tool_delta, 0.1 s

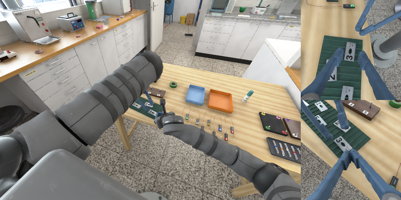R 54 579 443, -15 67 73, 91 -19 36, 0. L -6 572 507, 54 77 -35, -55 0 -84, 38. Camera 628, 0 71 70, 100 0 0

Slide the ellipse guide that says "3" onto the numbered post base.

R504506524503501498501 L494499520502500497500
